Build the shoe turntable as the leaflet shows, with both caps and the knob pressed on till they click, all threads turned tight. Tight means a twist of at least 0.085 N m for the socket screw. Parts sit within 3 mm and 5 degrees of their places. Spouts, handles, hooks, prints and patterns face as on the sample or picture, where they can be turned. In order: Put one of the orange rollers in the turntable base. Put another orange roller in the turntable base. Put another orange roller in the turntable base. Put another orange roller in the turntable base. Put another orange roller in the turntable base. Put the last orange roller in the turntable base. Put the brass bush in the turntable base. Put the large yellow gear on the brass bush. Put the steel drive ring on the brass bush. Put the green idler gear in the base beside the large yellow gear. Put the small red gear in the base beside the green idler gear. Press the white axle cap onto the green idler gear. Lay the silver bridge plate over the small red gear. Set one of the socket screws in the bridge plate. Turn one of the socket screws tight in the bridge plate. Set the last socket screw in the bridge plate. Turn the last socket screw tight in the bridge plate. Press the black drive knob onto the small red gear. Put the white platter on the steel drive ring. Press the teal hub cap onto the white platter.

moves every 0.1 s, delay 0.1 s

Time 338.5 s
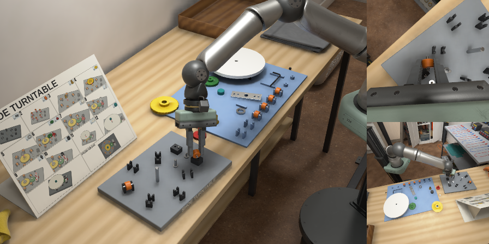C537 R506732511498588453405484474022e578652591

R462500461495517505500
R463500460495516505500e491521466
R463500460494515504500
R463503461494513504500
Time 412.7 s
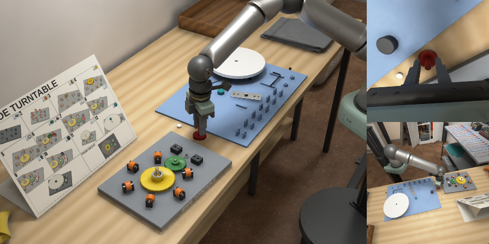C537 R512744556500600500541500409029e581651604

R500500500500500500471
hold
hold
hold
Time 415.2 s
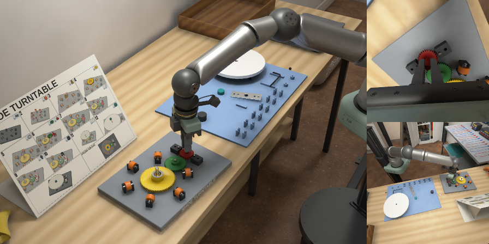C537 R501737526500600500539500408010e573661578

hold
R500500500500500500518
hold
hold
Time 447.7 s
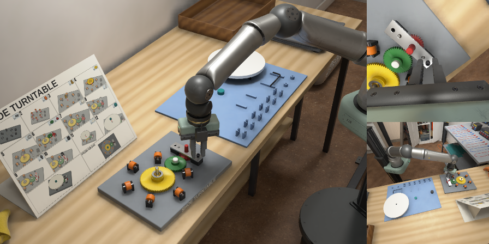C537 R510737519500600500598500521017e574659580

hold
R500500500500500500483
hold
hold
hold
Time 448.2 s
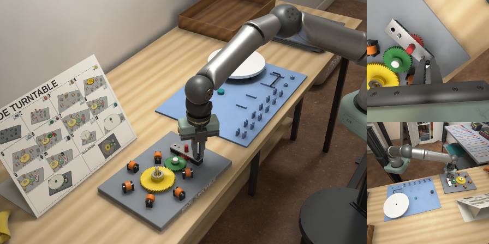C537 R510738519500600500598500521008e574659580

R500500500500513500500
R500500500500537500500e502496497
R500500500500554500500
R500500500500558500500
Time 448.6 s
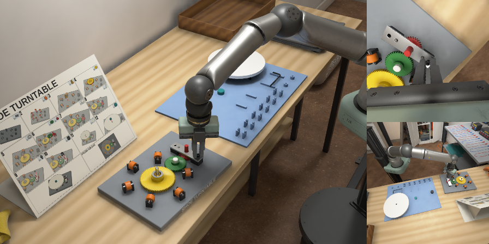C537 R510738519500600500600500495008e574658579

R501500500500559500500e504491492
R501500500500559500500
R501500500500559500500
R501500500500559500500
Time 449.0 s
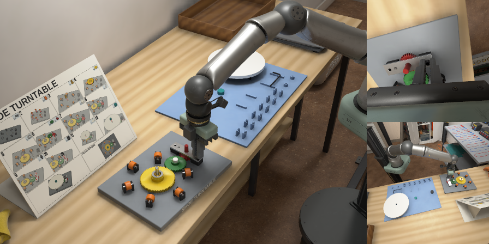C537 R510738519500600500559500419008e576654575

R501500499500558500500e504494490
R501500499500558500500
R501500499499559500500
R501500499500559500500
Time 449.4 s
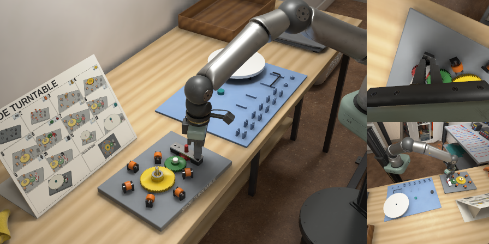C537 R510738519500600500474500403008e579650570

R501500499500559500500e505494490
R501500499500559500500
R501500499499558500500
R500500499500558500500
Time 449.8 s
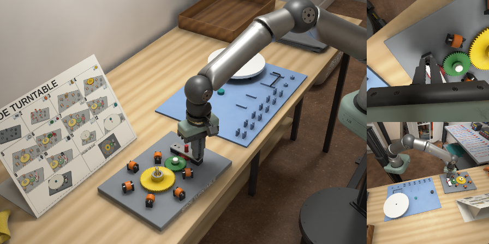C537 R510738519500600500408500460008e581648565

R500500499500559500500e505496488
R500500499500559500500
R500499499500545500500
R500499499500521501500
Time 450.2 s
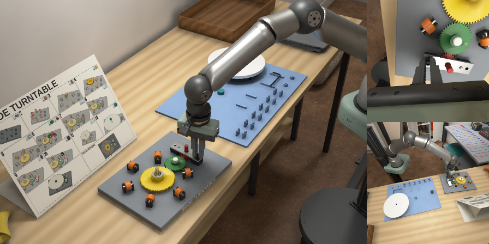C537 R510738519501600500412501547008e583646559

R500499499500505501500
hold
hold
R500499499500500500510
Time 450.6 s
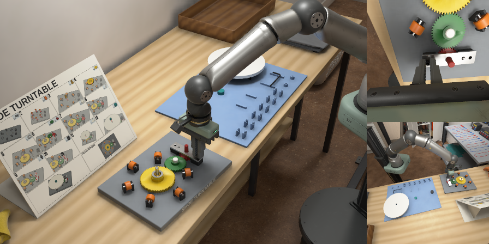C537 R510738519500600500422500563008e584645558

R500499499500500500509
R500500500500499500500
hold
R500500500500486500500
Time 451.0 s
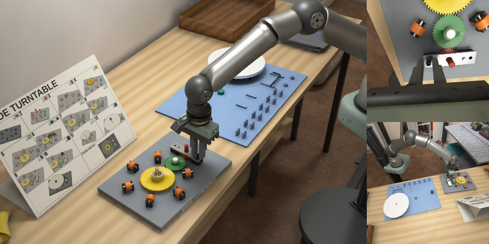C537 R510737519500600500422500563017e584645558

R500500500500463500500
R500501501500447500500e494505515
R500501501500441500500
R500500501500441500500
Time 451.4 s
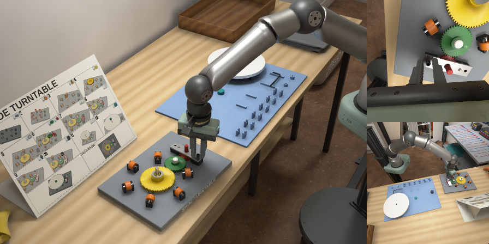C537 R510738519500600500402500519017e583646561

R500499499500441500500
R500500500500441499500e493507514
R500500500500441499500
R500501500500441500500
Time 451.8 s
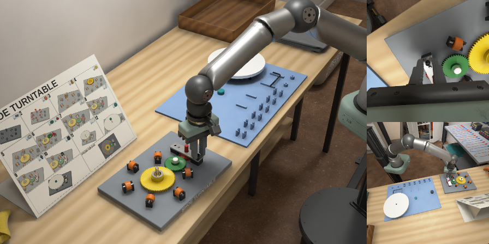C537 R510737519500600500424500435017e580648567

R500500499500441500500e495508512
R500500500500441500500
R499501501500441500500
R500500500500440500500e495509511
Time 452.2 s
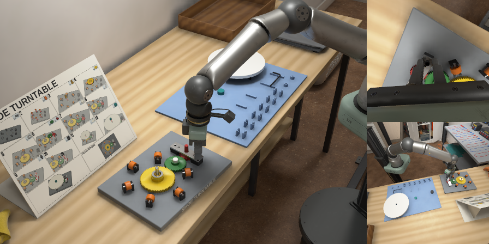C537 R510738519500600500503500400017e578651572

R501500500500440500500
R500500500500441500500
R500500499500441500500e495511509
R500501500500441500500
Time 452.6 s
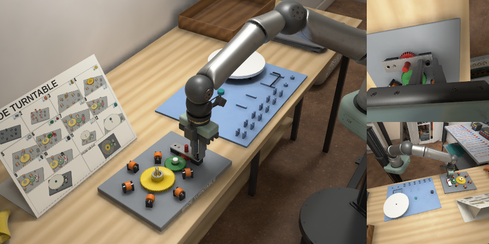C537 R510737519500600500581500441017e576655576

R500500501500441500500
R500500500500441500500e495510508
R500500500500441500500
R500500500500441500500
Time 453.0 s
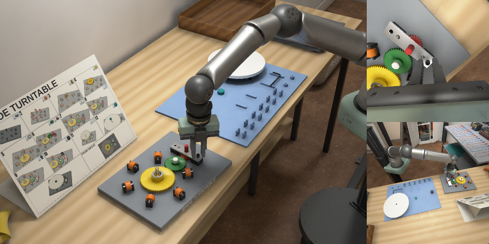C537 R510738519500600500596500526017e574659580

R500500500500441500500e496511506
R500501500500441500500
R500500500500441500500
R500500500500440500500e497510505
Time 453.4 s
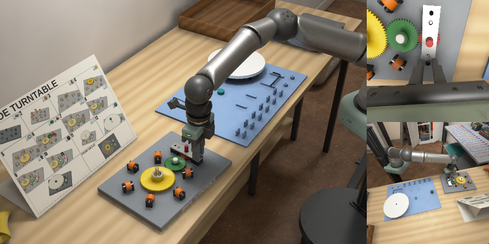C537 R510738519500600500540500592017e572664583

R499500500500441500500
R500500500500454500500
R500500499500478500500
R500500500
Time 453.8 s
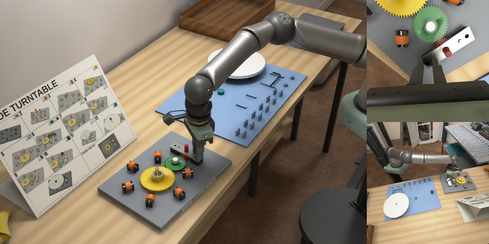C537 R510738519500600500460500591017e571667584

hold
hold
R500500500500500500483
hold
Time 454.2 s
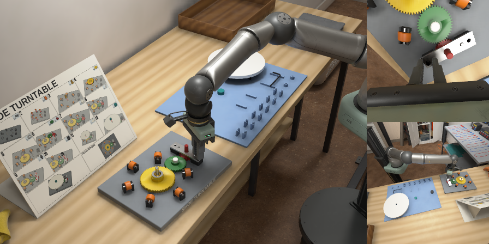C537 R510738519500600500455500589017e571667584

hold
hold
R500500499500513500500e500501500
R500500499500537500500
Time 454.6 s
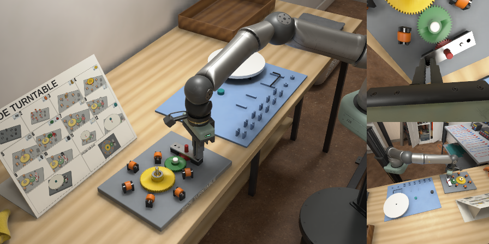C537 R510738519500600500457500591008e571667584

R500500499500554500500
R500500499500559501500e503492497
R500500499500559501500
R500500499500559500500
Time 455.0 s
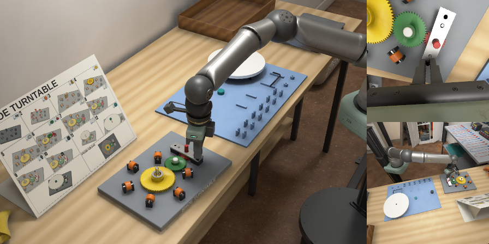C537 R510738519500600500535500594008e572665583

R500500499500559500500e503492495
R500500499500559500500
R500500499499559500500
R500500499500559501500
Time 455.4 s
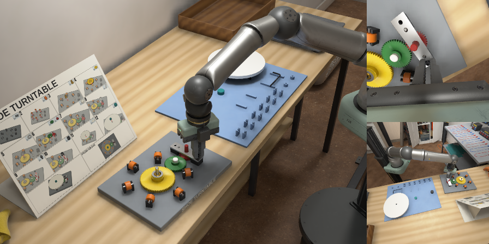C537 R510738519500600500595500532008e573661581

R500500499500559500500e504491493
R500500499500559500500
R500500499500559500500
R500500499500558500500e505491491
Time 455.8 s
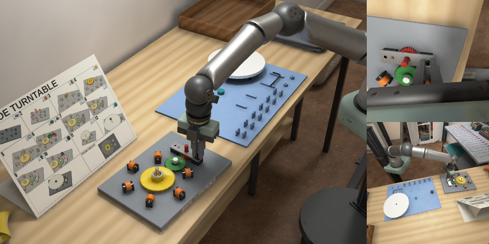C537 R510738519500600500584500445008e575656577

R500500499500558501500
R500500499500559501500e505492492
R500500499500559500500
R500500499499559500500
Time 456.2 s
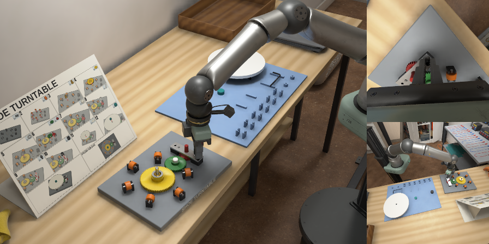C537 R510738519500600500510500401008e577652573

R500500499500559500500
R500500499500559500500e505493490
R500500499500559501500
R500500499500559501500
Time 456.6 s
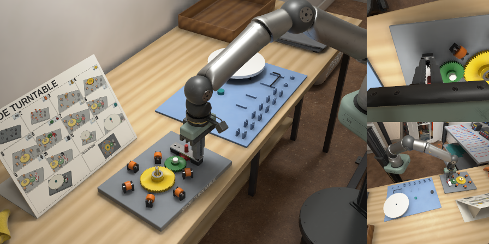C537 R510738519500600500428501430008e579649568

R500500499500559500500
R500500499499558500500e505496490
R500500499500558501500
R500500499500559500500
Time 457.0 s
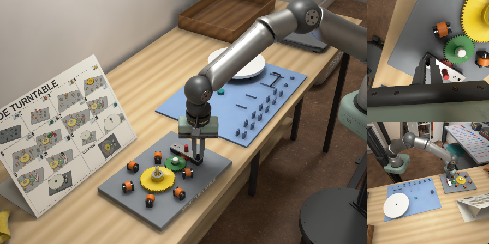C537 R510738519500600500401500512008e582647563

R500500499500546500500
R500500499500522500500
hold
hold
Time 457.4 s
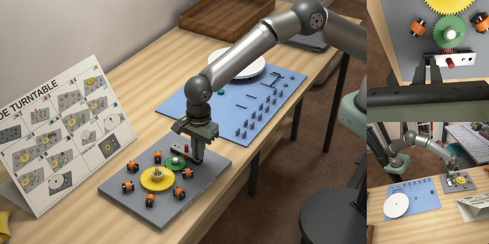C537 R510738519500600500421500561008e584646558

R500500499500499500510
R500500499500499501509
R500500500
R500500502500500500500
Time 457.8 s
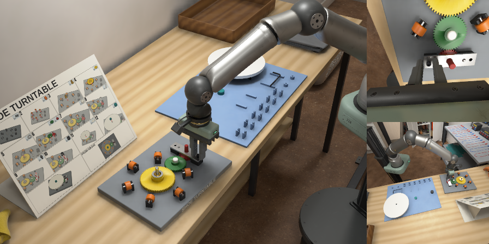C537 R510738518500600500420499560018e584645558

R500500501500496499500e498501506
R500500500500475500500e496502510
R500501501500453500500
R501501500500442500500
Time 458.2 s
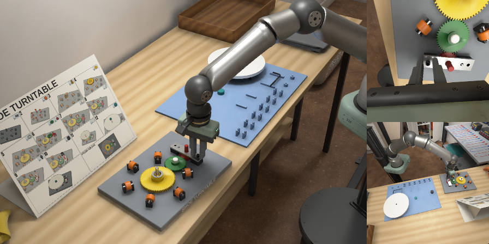C537 R510738519500600500408500538017e583646560

R500500500500441499500
R500500500500441499500e493507515
R500500500500441500500
R500500501500441500500
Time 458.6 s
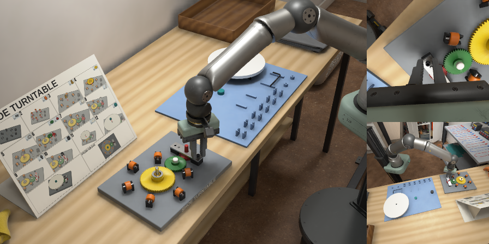C537 R510738519500600500413500451017e581648565

R500500499500441500500
R500500500500441500500e494509513
R500500500500441500500
R500501501500441499500
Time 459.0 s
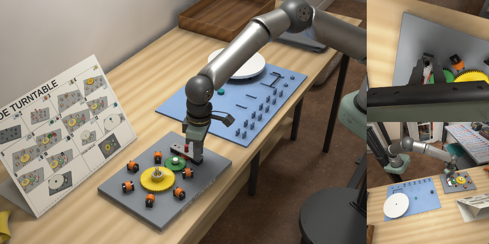C537 R510738519500600500484500401017e579650571

R500500500500441499500
R500500500500441500500e494509511
R500500500500441500500
R500500500500441500500
